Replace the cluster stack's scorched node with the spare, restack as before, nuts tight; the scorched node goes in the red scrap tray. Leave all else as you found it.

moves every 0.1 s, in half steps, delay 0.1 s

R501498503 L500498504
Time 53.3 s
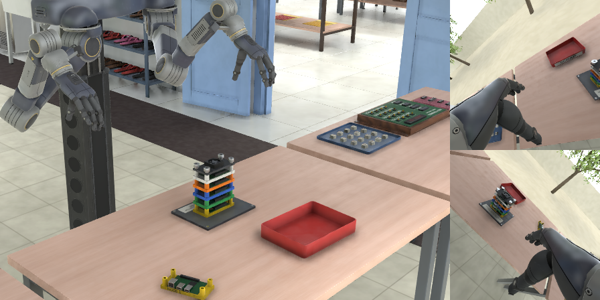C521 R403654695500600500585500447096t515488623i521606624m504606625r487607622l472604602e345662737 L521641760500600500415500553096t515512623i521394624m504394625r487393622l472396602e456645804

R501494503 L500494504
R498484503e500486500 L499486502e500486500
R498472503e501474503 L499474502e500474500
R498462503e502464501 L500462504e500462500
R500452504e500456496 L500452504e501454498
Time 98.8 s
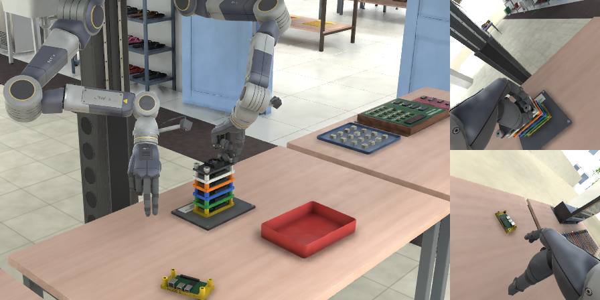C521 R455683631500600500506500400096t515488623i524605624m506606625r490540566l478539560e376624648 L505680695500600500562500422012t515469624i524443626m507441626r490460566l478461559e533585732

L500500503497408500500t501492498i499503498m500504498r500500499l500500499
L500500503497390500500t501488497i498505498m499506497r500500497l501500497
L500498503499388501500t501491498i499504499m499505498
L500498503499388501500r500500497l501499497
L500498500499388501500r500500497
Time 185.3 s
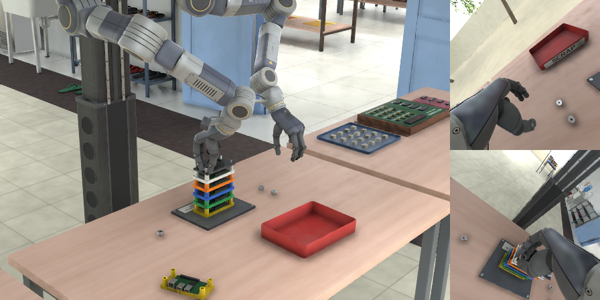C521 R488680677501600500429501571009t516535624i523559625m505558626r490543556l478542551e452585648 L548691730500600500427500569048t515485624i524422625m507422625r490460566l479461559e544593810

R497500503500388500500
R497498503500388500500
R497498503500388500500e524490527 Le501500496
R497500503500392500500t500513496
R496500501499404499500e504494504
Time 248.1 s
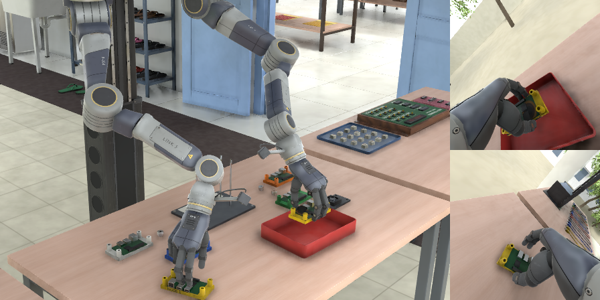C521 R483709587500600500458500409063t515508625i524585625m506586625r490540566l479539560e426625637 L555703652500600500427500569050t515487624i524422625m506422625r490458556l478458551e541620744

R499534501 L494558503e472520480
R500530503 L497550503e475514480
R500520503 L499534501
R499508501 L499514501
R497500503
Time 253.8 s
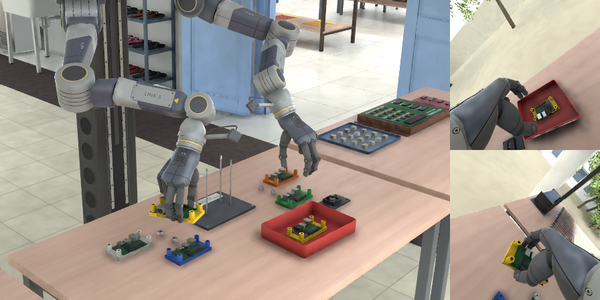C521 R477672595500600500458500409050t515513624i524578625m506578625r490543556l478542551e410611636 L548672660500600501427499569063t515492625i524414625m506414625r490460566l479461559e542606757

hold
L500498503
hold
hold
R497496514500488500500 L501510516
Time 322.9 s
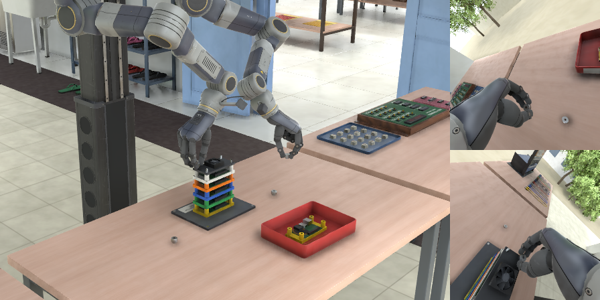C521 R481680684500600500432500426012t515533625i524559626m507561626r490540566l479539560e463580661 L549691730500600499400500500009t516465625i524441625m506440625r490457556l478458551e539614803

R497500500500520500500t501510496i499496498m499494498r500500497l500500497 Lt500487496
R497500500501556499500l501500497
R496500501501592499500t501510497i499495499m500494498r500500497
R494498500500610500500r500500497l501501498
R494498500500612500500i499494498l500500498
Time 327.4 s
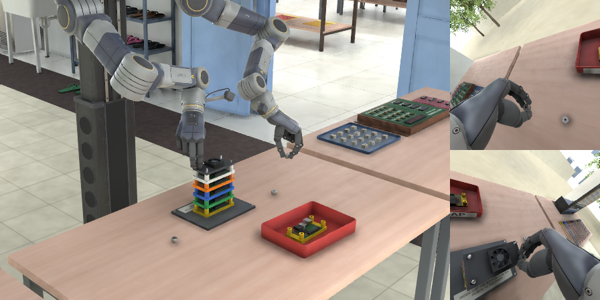C521 R481680684500600500497500400009t515534625i524558625m506559626r490543556l478542551e444609649 L549691730500600499400500500009t514465624i524442625m506440625r490457556l478458551e539614803

R499498499500444500500t500497500i500503500m500503500e492460477
R500498500500408500500t500497500i500504500m500504500e482430461
R497498500500390500500t500496500i500505500m500505500r500498503l501499503e470416457
R496500501501388499500i500504500r500499503e459406457
R496500501503388500500t500499500r500498506l501498506e429426455
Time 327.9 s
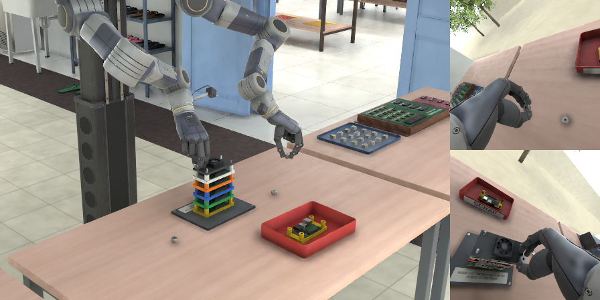C521 R482680684500600499547500412018t515530625i524562625m506563626r490543556l478542551e440596642 L549691730500600499400500501010t514465624i524442625m506440625r490457556l478458551e539614803

R496498501501388501500r500499504e401452454
R496498501500390500500l500500503 Lt502490497
R497498500500392497500r500500502l500500502
R500498500501390499500r500500502
R501498501503388500500r500500502l500500502
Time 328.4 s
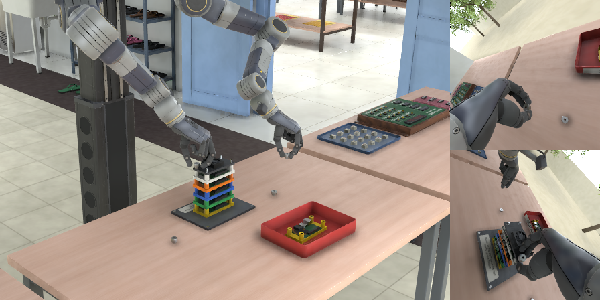C521 R481680684500600499600500507023t515528625i524565625m506566626r490541563l478540558e423577633 L548691730500600500400500500010t515465624i524442625m506440625r490457556l478458551e539614803

R501498501503388500500r500500502l501500501
R500498500500388500500e542484518
R500498503500388500500m500501500r500499501e541512514
R498498504501388501500e534546506
R497500503501388501500e527576502
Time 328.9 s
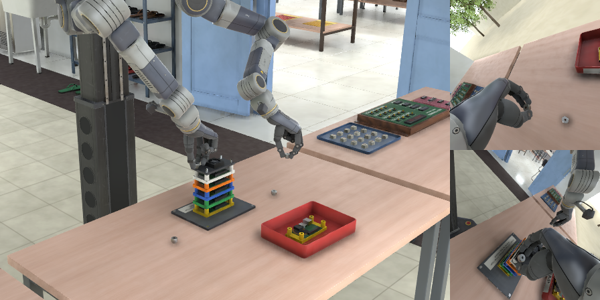C521 R481680684501600499542501591022t515528625i524565625m506564625r490541565l479539559e431568637 L549691730500600500400500501010t515465624i524442625m506440625r490457556l478458551e539614803

R497500500500388503500e545570515
R497500500499390501500
R500498503500390500500e577534546 Le500500497
R500500506501388501500
R498500504499388501500
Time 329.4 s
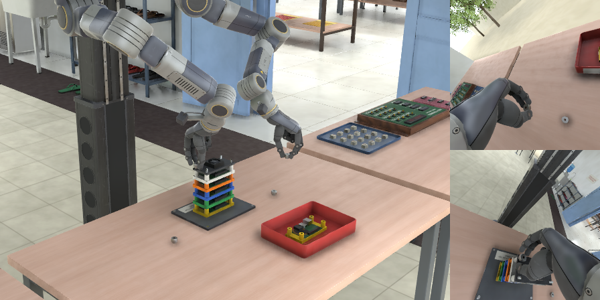C521 R481680684501600500441501581023t515528625i524565625m506565625r490540566l479539559e444582643 L549691730500600500400500500010t515465624i524442625m506440625r490457556l478458551e539614803

R498498504499388501500
R497498503500388500500e550508549 Le500500497
R497500503500388500500
R497500503500390500500
R496498501499390501500e523492527
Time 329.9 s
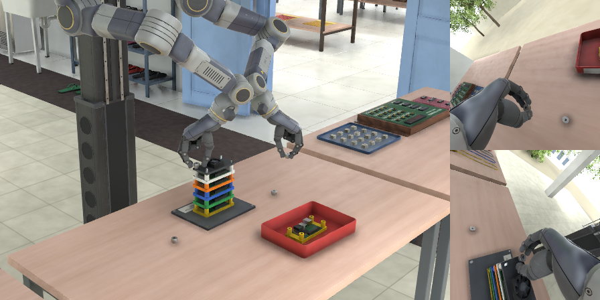C521 R481680684500600500401500487023t515528625i524565625m506565625r490540566l479539559e460582657 L549691730500600499400500500010t515465624i524442625m506440625r490457556l478458551e539614803

R496500501499396501500e511500514
R499500501500434500500
hold
hold
hold
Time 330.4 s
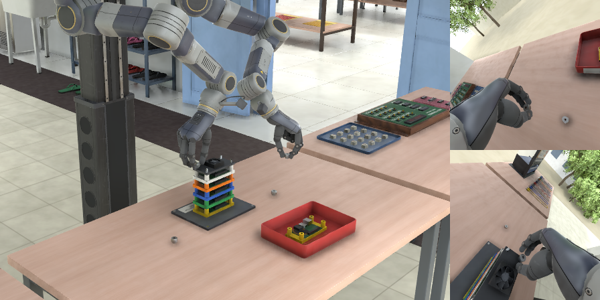C521 R481680684500600500434499425023t515528625i524565625m506565625r490540566l479539559e463580661 L549691730500600499400500500010t515465624i524442625m506440625r490457556l478458551e539614803

R496500501t500507499i500495500m500495500
hold
R496500501501502499500t500506500i500495500m500495500
R497500500501504499500t500504500i500495500m500495500
R496500498500506500500t500498500i500497500m500495500
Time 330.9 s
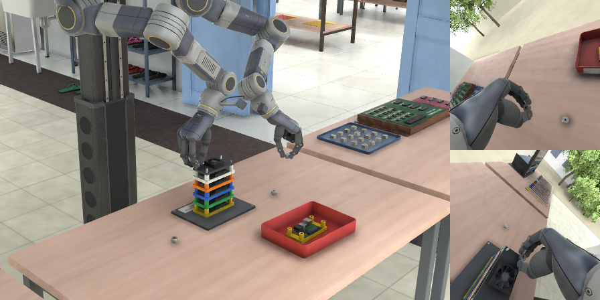C521 R481680685500600500433500426012t515533624i524560625m506561625r490540566l479539559e463581661 L549691730500600499400500500010t515465624i524442625m506440625r490457556l478458551e539614803

R497500500500506500500t500503499i499498499m500499499
R497500500500510500500t501510497i499498499m500498498r500501498l500500499
R499500501500520500500t501515495i499496498m500496497r500500497l500500497
R497500500500556500500i499495498r500500497
R496500498499592499500t502512496i499494498m500494498r500500497l501500497
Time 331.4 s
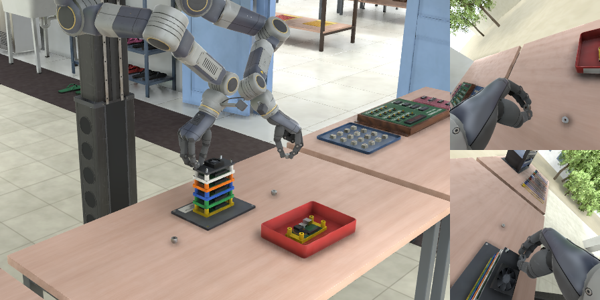C521 R481680684500600500428500431010t515534624i524559625m506559625r490540565l479539559e462582660 L549691730500600499400500501010t515465624i524442625m506440625r490457556l478458551e539614803

R496498498500610500500r500500497
R496498498501612499500r500500497l501501498
R494500500501612499500i498494498r500500497l500500498
R494500500500612500500
R496498501500610500500r500501498l500500498 Lt502490497
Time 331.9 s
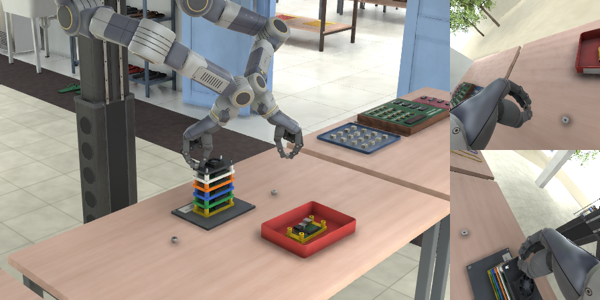C521 R482680684500600500401500514009t515535624i524559625m507559625r490540560l479540554e453588650 L549691730500600499400500501010t515465624i524442625m506440625r490457556l478458551e539614803

R496498501500610497500
R496500501500612497500
R496498501501612499500r499501499l500501499
R499498501500612500500
R499500501500610500500
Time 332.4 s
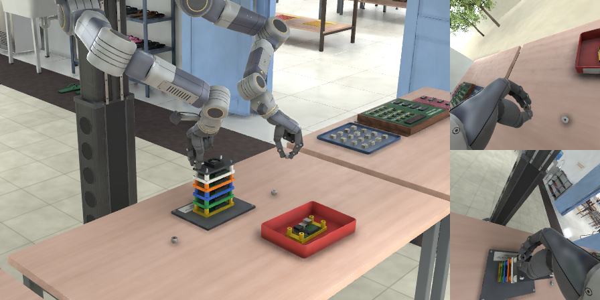C521 R481680684500600500474501597009t515535624i524558625m507558625r490541557l479540552e430590636 L549691730500600499400500501010t515465624i524441625m506440625r490457556l478458551e539614803

R499498501501608499500r500501499l500501499 Lt501489497i499504499
R499498501500604497500
R499498501500574500500 Li499505499
R500498503501540499500
R500498503499524499500 Lt501488496m500507497
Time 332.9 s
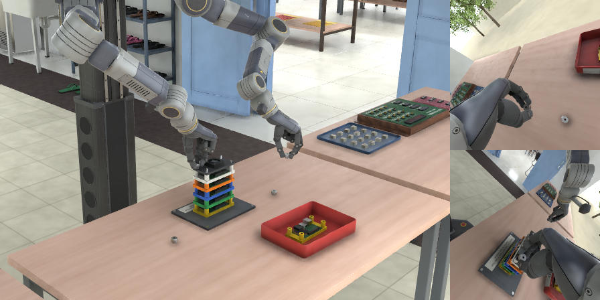C521 R481680684500600500562500578009t515535624i524559625m507559625r490542556l478542551e416580631 L549691730500600500400500500010t515465624i524441625m506440625r490457556l478458551e539614803

R500498503499520499500 Li499505498
R500500503500520500500
R500498503500520500500
R500498503500520500500
R500498503500520500500 Lt501487496
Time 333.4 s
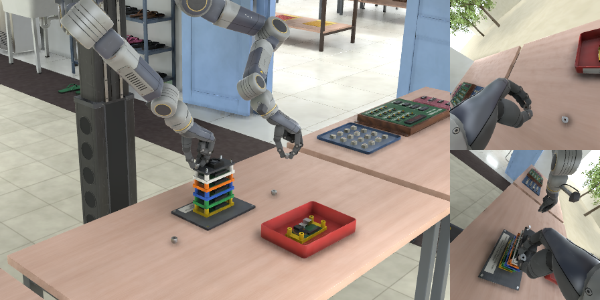C521 R481680684500600500577500563009t515534624i524558625m507559625r490542556l478542551e422572633 L549691730500600500400500501009t515465624i524441625m506440625r490457556l478458551e539614803

R500498503499520499500 Li499506498
R503498503499520499500e527482513
R503498503500524500500e504502502
R503498503501544499500e506508500
R501498501499566499500i500496499r500501500e511520500
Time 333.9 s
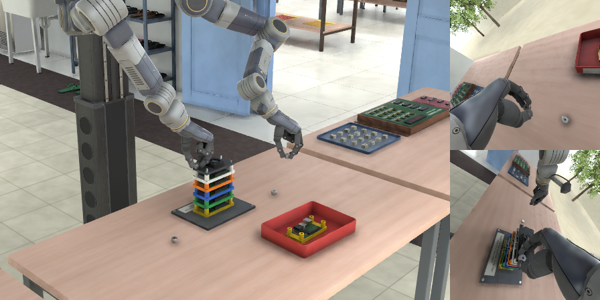C521 R481680684500600500589500546009t515534624i523558625m506558625r490542556l478542551e428566636 L549691730500600500400500501009t515465624i524442625m506440625r490457556l478458551e539614803

R501498501499582499500e495554489
R501498501500596500500e495584489
R501498501500608500500
R501498501499612501500e539606518
R501498501500612500500e549604534
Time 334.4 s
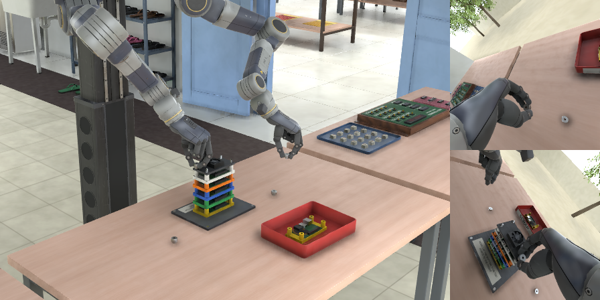C521 R481680684501600500597500477009t515534624i524557625m507558625r490543556l478542551e430583635 L548691730500600500400500500009t515465624i524442625m506440625r490457556l478458551e539614803

R501500501500614500500e546602542
R500500500500612500500e544588549
R500498500500608500500e538574552
R500498500499592501500
R499500501499552501500
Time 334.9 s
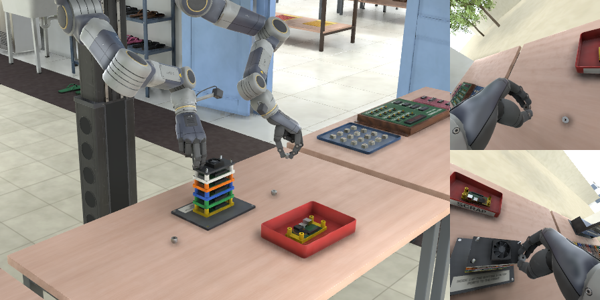C521 R481680684500600500519500402009t515534624i524557625m507558625r490543556l478542551e441607646 L549691730500600499400500500009t515465624i524442625m506440625r490457556l478458551e539614803

R497500500500518500500
hold
hold
R499498499500498500500t502509498i499497499m499497498
R499498499500496500500t500502500i500499500m500499500
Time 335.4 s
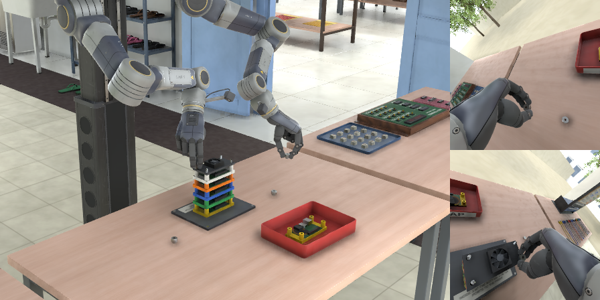C521 R481680685500600500496500400009t515534624i524558625m507558625r490543556l478542551e442612649 L549691730500600499400500500009t515465624i524442625m506440625r490457556l478458551e539614803

R499500499499490499500t500499500i500501500m500501500
R497500500499478499500t500498500i500503500m501503500e500480489
R499498501501444499500t500497500i500504500m500504500
R500498500501408499500t500496500i500506500m500506500r500500501l500500501e480428459
R497500500500390500500r500498503l500499504
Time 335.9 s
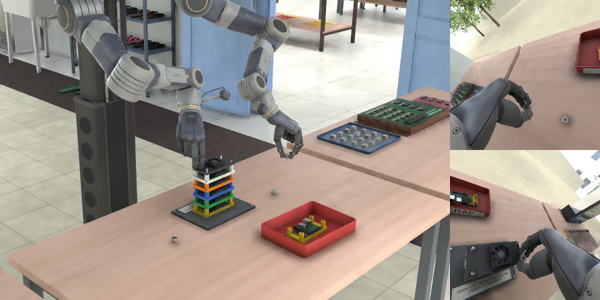C521 R481680684500600500518500402015t515531625i525561625m507561625r490543556l478542551e441608646 L549691730500600499400500501009t515465624i524442625m506440625r490457556l478458551e539614803

R494500500499388501500t500499500l500499503e463402455
R496498501500388500500i499501500r500498506l501498505e440410455
R496498501501388501500r500499505l500500503e403442454
R496498501500390500500r500500504l500500503
R499498499501392499500r500500502
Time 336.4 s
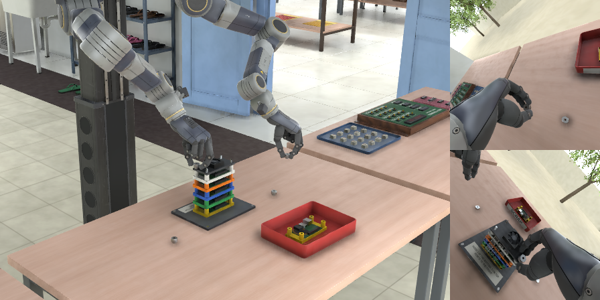C521 R481680684500600499590500457022t515529625i524565625m506566625r490540562l478540556e427586634 L549691730500600499400500501009t515465624i524442625m506440625r490457556l478458551e539614803

R500498500501390499500r500500502l501500501 Lt500487496
R501498501501388499500r500500502l501500501
R501498501500388500500
R503498500501388501500l500499501
R503498503503388500500e541510514
